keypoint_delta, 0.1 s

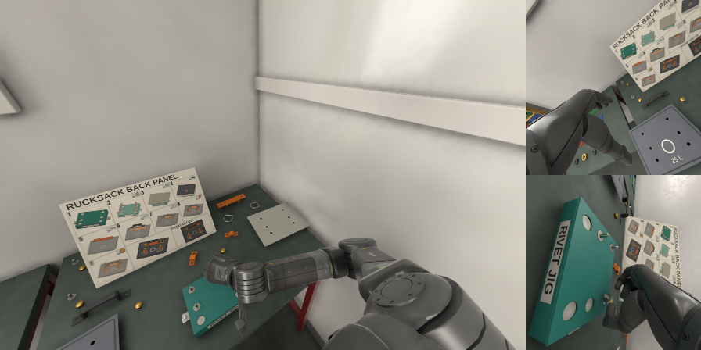R -129 595 327, 2 77 64, -100 0 3, 17, tips 17 25 107, 17 70 108, 6 44 74, -9 41 66, -21 39 60. L -510 354 70, 0 100 0, 57 0 -82, 96, tips 15 12 123, 21 -106 124, 4 -106 125, -13 -107 122, -28 -104 102. Base. Head -35 33. Camera 1493, 0 54 84, 100 0 0

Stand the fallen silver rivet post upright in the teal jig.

R500511500496499500505499500t500500500i500500499m500500500l500500500 L500500500 B500500500
